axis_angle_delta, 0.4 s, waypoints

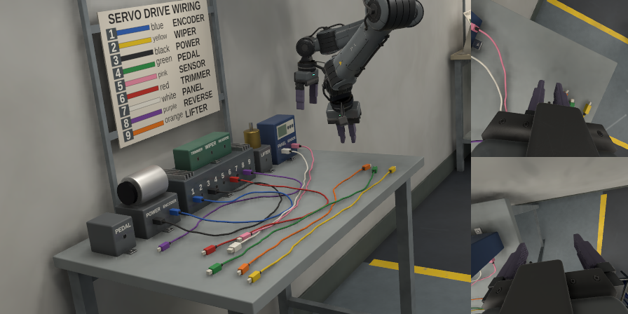R 221 -238 957, 9 -2 -100, -29 -96 -1, 94. L 35 122 915, -3 -42 -91, -100 8 0, 22. Base. Camera -197 2014 1411, 29 -92 -27, -96 -27 -11

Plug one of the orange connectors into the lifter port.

right position: 0.0 0.0 0.0
left position: -5.0 3.7 -4.4; rotation: 0.00 0.01 -1.00 20.1
